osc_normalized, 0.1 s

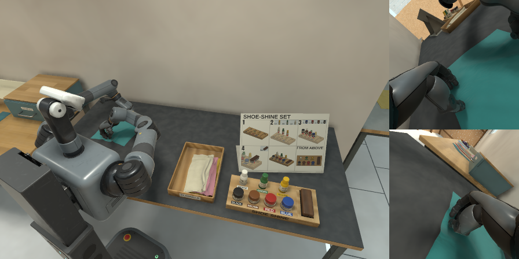R 414 350 15, 0 3 -100, -16 99 3, 5, tips 18 40 121, 25 60 123, 6 61 124, -13 40 65. L 614 374 17, 0 -3 -100, -16 99 -3, 39, tips 18 -11 124, 25 -66 125, 6 -66 125, -13 -40 67. Base. Camera -230 -667 994, 64 40 -66, 51 -86 -3

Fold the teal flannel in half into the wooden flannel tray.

[-0.006, 0.005, 0.004, 0.000, 0.000, 0.000, 0.89, 0.001, 0.010, -0.001, 0.000, -0.017, -0.003, 0.000, -0.011, -0.001, 0.000, 0.000, 0.000, 0.000, -0.005, 0.001, 0.000, 0.000, 0.000, 0.54, 0.000, 0.000, 0.000, -0.001, 0.017, 0.001, 0.000, 0.015, -0.001, 0.000, 0.000, 0.000, 0.000, 0.000, 0.000]
